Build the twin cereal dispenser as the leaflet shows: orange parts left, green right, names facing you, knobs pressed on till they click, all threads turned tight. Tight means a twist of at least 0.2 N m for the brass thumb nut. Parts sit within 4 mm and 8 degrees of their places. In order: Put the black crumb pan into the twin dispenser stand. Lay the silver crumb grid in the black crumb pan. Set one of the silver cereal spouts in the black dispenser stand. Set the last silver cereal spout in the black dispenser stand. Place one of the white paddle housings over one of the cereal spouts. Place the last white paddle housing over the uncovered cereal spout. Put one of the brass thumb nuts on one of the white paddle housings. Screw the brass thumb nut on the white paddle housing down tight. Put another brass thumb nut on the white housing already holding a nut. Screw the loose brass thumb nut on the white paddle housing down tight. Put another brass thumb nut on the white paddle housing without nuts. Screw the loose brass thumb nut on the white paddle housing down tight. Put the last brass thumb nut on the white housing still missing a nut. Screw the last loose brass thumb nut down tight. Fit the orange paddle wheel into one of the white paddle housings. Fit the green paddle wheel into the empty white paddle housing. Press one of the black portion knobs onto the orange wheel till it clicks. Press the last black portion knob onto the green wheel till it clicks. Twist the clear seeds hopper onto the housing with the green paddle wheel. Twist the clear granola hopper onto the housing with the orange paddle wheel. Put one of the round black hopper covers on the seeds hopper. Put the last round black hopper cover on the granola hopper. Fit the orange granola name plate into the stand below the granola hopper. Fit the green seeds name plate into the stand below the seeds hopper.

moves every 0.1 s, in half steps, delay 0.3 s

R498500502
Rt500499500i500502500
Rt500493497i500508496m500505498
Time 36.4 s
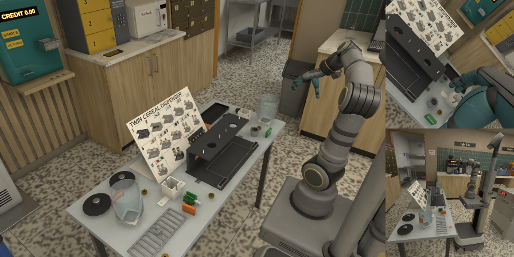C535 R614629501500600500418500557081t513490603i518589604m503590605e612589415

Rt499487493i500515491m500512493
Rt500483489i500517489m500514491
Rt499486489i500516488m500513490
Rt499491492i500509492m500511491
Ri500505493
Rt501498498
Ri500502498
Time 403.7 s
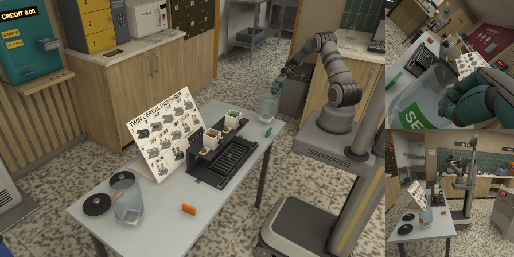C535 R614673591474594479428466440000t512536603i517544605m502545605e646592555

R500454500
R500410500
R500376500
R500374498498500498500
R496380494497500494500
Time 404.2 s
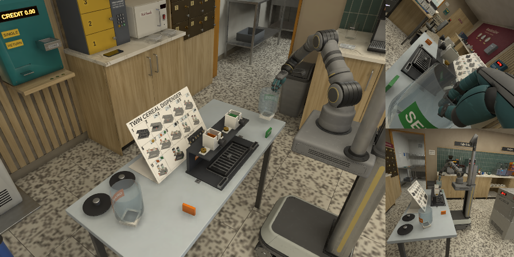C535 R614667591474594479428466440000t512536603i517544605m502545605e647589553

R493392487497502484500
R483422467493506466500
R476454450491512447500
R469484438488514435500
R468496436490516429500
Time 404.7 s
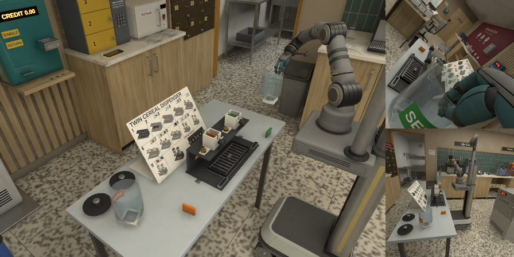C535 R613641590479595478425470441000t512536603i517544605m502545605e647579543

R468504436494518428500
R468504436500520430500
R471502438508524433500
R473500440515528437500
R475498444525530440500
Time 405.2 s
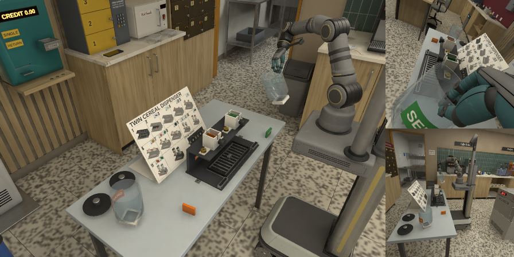C535 R608638576526592471413510452000t513536603i517544605m502545605e641574532

R475496446531532443500
R474494450540534448500
R472492452546536456500
R468490455553536465500
R466488457558536477500
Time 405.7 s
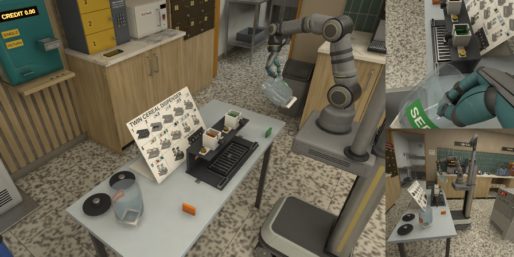C535 R603637562561575474421557477000t514536603i517544605m503543604e640570521

R464486459561536487500
R461484461564534497500
R455480462563532509500
R450476460562530519500
R446470458559528533500t504533478i498474483
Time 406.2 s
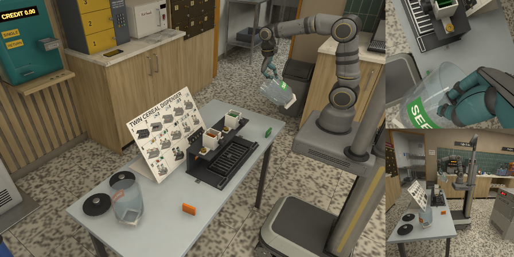C535 R596635553571569486436572527000t514536604i517544605m503543604e644567511

R444466457554524542500
R440464453550520550500
R439462449545516554500
R441456439536510563500
R442450429524504568500
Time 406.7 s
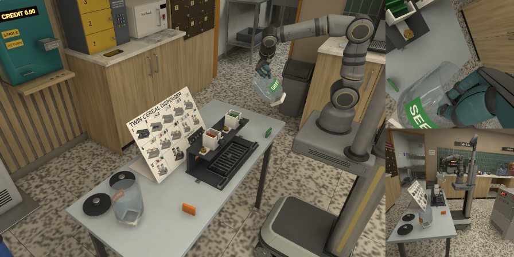C535 R584629544554584507436536568000t513535604i518544605m503544604e652566504

R445446420514498571500
R447448418508496572500
R449456418506494572500
R451474422506492568500
R463520443504494550500
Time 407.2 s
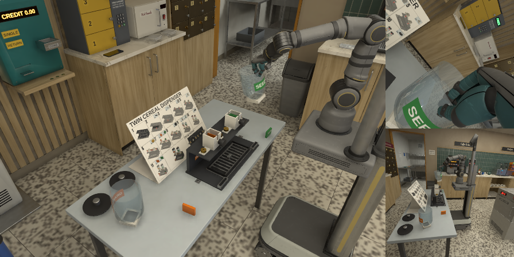C535 R569619529509596526435486575000t513535604i518544605m503544604e663566499

R479564470500496528500
R491584493499500512500
R498574500
R500546502
R502520502
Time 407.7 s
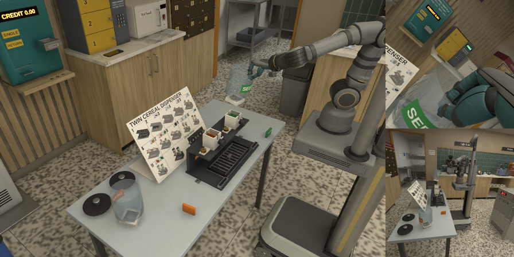C535 R559622515470591529443459571000t513535603i518544605m503544605e664567497

hold
hold
hold
Rt503534479i498475485
hold
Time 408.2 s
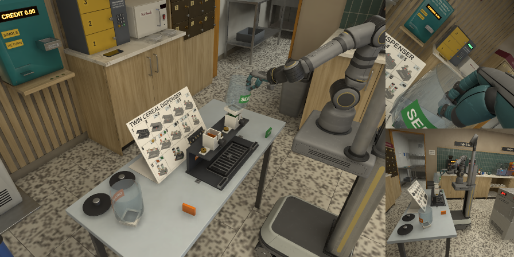C535 R559630515469591529444458571000t513535603i518544605m503544605e661566497

R500498504
R501498506
hold
hold
R498498504502500500500
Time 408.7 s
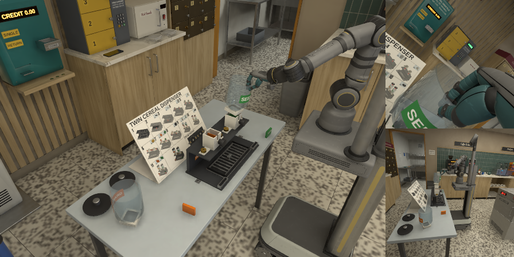C535 R559630515469591528444458571000t512536604i517544605m502544605e662566497

hold
hold
R500498502498496498500
R500498502498492498500
R500498502498490496500
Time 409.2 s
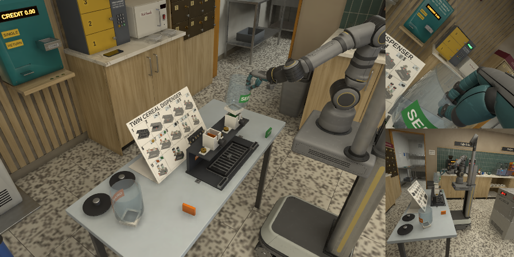C535 R559629516469591529444458571000t512536604i517544605m502544605e661566497

R498498502498490496500
R498498502496490496500
R498496502496490496500t504533479i498474484
hold
hold
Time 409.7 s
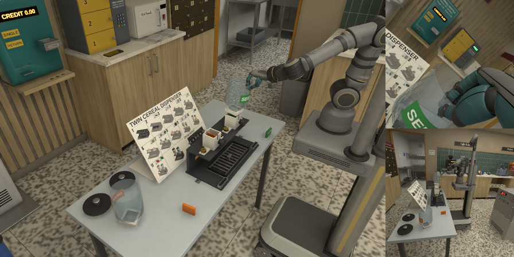C535 R559629516470592525438461568000t512536604i517544605m502544605e663566497

hold
R498504504
R498508504500502500500
R500510502
R500508502
R496506500
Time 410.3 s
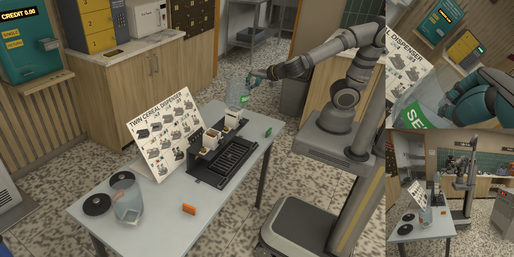C535 R559630516470593523435463567000t512536604i517544605m502544605e664567497

R492506501
R486504499501500494500
R482506500501500490500
R482510500503500486500
R484516499503500486500
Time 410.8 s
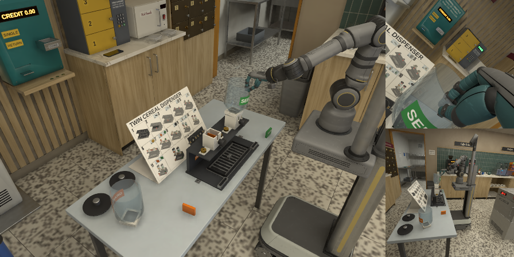C535 R558632516471593523436463567000t512536604i517544605m502544605e661566498

R490512501
hold
hold
R500502502500500500500t503526486i498480489m502490495
Rt500510496i499493497m501497498
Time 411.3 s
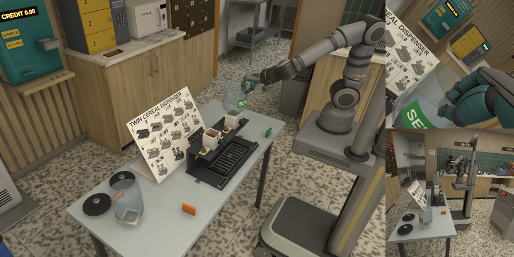C535 R555634515480595525433468567000t512536604i517544605m502544605e655566500

Rt500499500i500501500m499500500
Ri500501500m498501500
Rt500498500i500501500m499501500
Rt500498500i500502500m500502500
Rt500494500i500505499m500505499
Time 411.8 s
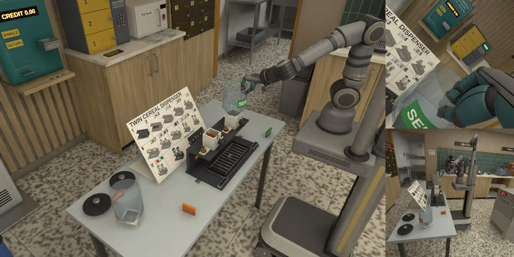C535 R555634515480595525433468567000t513534604i518546606m503546605e655566500

Rt500490500i500509499m500508499
Rt500492500i500507500m500507500
Ri500504501m501504501
R500496502t500499501
R500478502
R500458502
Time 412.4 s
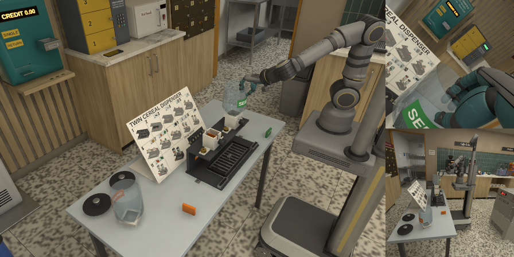C535 R555634515480595525433468567017t512525604i518555605m503554605e655566500

R498444502
R498446502
R498462502
hold
hold
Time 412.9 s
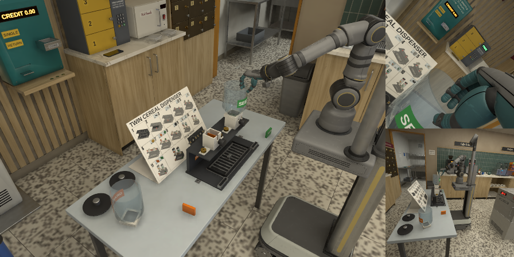C535 R555627515480595525433468567018t512524605i518555606m504555605e658566499

hold
R500476502t500499500i500501500m500501500
R500456502
R500458502
R500478502
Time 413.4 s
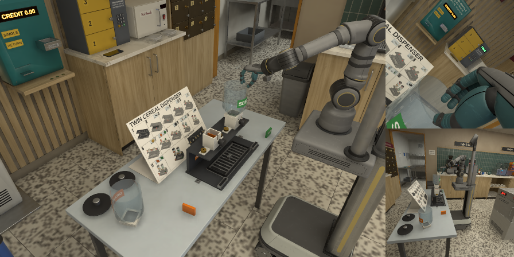C535 R555623515480595525433468567018t512524605i518555606m504555605e659566499

hold
hold
hold
B500502500
B501507500
B502514500
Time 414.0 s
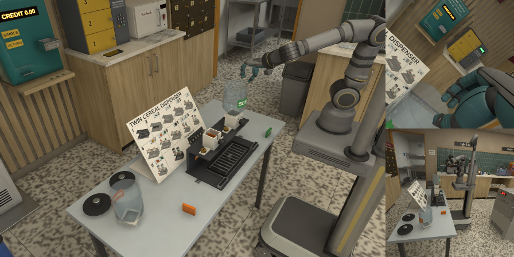C535 R555618515480595525433468567020t512523605i518556606m504556605e660566498

R498500500 B504522500
B505530500
B506538500
B506545500
B508551500
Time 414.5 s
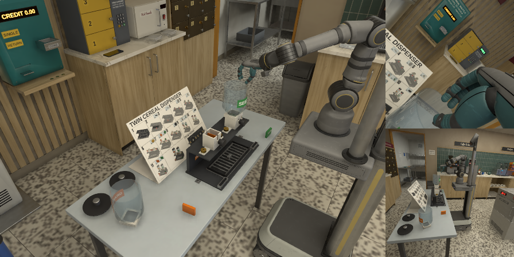C535 R549617509480595525433468567020t512523605i518556606m504556605e654566492

B509556501
B510561501
B510566500
B510570500
B511572500
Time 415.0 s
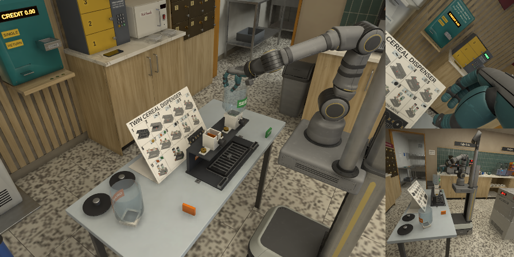C535 R530617490480595525433468567020t512523605i518556606m504556605e635566473

B511574500
B512575500
B511575500
B511574500
B511573501
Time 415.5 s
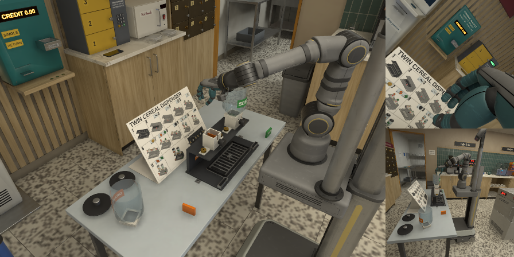C535 R503618463480595525433468567020t512523605i518556606m504556605e609566446

B511570501
B511567500
B510563500
B509558500
B508552500
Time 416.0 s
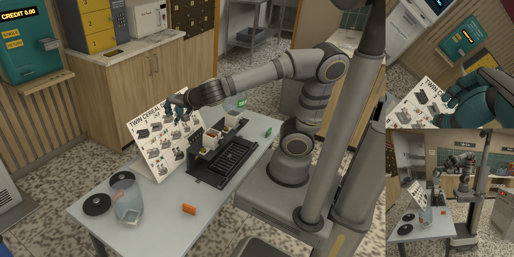C535 R477618436480595525433468567020t512523605i518556606m504556605e583566420

B507546500
B506539500
B505532500
B504525500
B502517500
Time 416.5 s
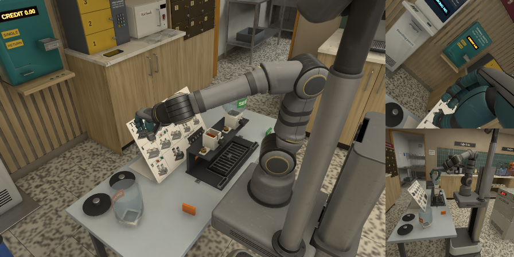C535 R459618417480595525433468567020t512523605i518556606m504556605e564566401

B501509500
hold
hold
hold
hold
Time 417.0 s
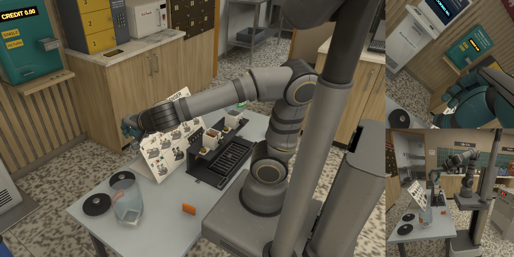C535 R453618412480595525433468567020t512523605i518556606m504556605e559566395

R513530511494490476500
R528562522488480455500
R539586531485472437500
R539588529482470435500
R538586523479466440500
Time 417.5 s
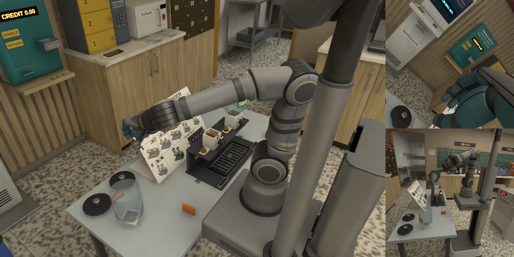C535 R456622413490597521426479564020t512523605i518556606m504556605e558566396

R533580515475462444500
R531574507470456450500
R528566500466452457500
R524562494461448465500
R517556490458446474500
